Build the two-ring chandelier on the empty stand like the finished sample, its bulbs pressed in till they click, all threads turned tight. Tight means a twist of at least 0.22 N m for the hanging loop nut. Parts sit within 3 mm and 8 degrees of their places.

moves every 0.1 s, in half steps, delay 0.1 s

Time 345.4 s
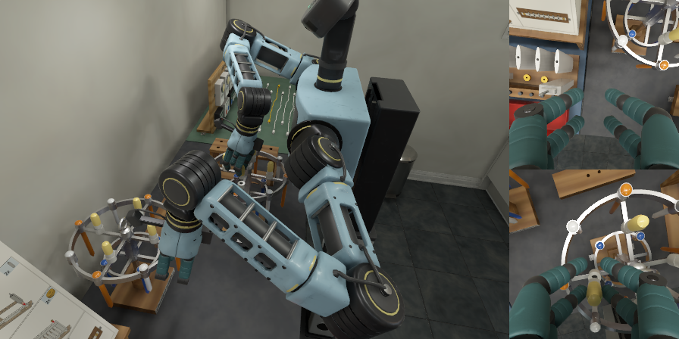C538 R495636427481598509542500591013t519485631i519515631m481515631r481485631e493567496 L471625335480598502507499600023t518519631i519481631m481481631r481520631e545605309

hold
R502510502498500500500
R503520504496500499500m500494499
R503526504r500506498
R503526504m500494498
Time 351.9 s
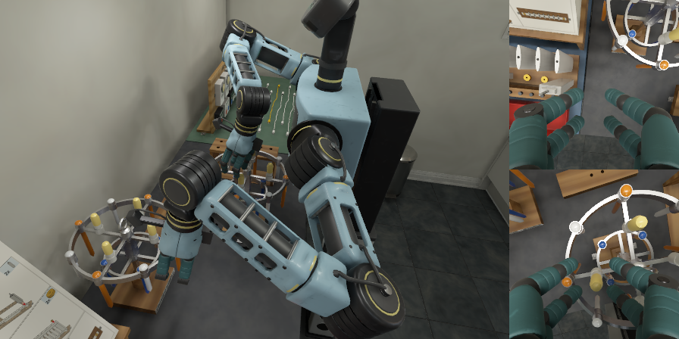C538 R494634424481598508542500591034t519474631i519525631m481524631r481477631e493566494 L471625335480598502507499600023t518519631i519481631m481481631r481520631e545605309

hold
Ri500499500
Rt500501500
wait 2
R505516503
R505532505
R505546505
R503546506
R503536504
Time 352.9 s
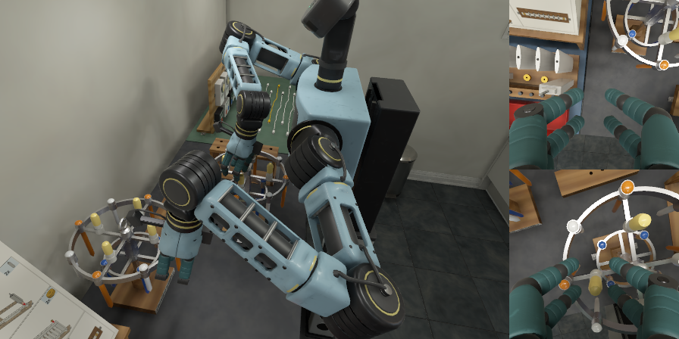C538 R494638425481598508542500591032t519476631i519524631m481524631r481477631e492568494 L471625335480598502507499600023t518519631i519481631m481481631r481520631e545605309

hold
hold
Rt500505500i500495500m500495500r500505500
hold
Rt500505500i500495500m500495500r500505500
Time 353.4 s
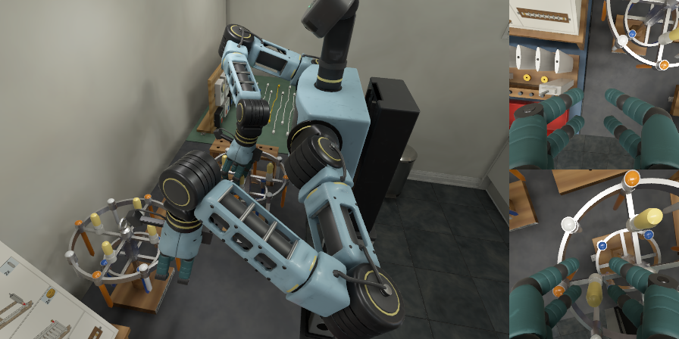C538 R494642425481598508542500591030t519477631i519523631m481523631r481477631e492570493 L471625335480598502507499600023t518519631i519481631m481481631r481520631e545605309

Rt500505500i500495500m500495500r500506500
Rt500505500i500495500m500495500
Rt500504499i500494498m500494498r500506498
Rt500513495i500479491m500479491r500521491
Rt500520490i500469483m500468482r500532482
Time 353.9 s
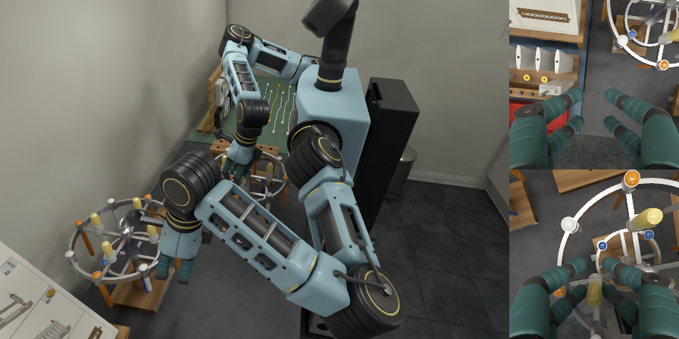C538 R494642425481598508542500591014t519485631i519516631m481516631r481484631e492570493 L471625335480598502507499600023t518519631i519481631m481481631r481520631e545605309

R505498503t500516492i500476487m500470484r500529484
R503496508t500492504i500511505m500500501r500498501
R504492511i500512505m500500501
R504488511t500492503
R504486510m500498500
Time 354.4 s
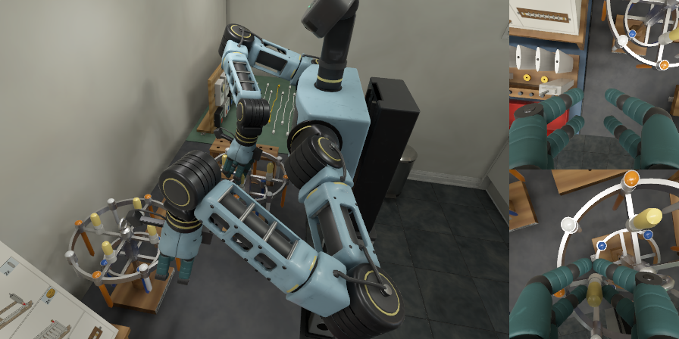C538 R494642426481598508542500591005t519488630i519509629m481516631r481485631e492569494 L471625335480598502507499600023t518519631i519481631m481481631r481520631e545605309

Rt500499500
Rm500497499
Rt500501500i500500501r500502499
Rm500497499
Ri500499500m500496499
hold
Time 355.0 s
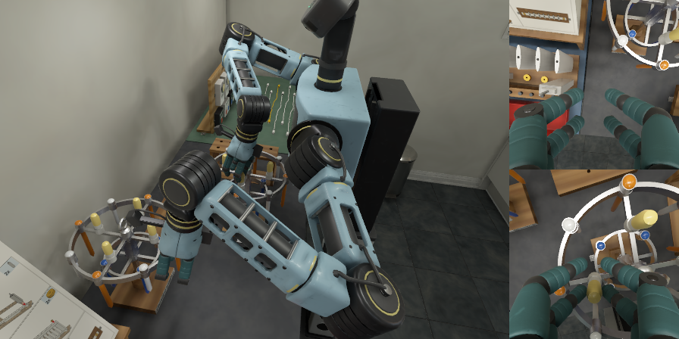C538 R494640427481598508542500591013t519485631i519515631m481516632r481484631e492569495 L471625335480598502507499600023t518519631i519481631m481481631r481520631e545605309

Rt500494500i500506499m500502498r500496499
Rt500490500i500510500m500508499r500491499
Rm500509499r500490499
Rr500494500
Rm500503500
hold
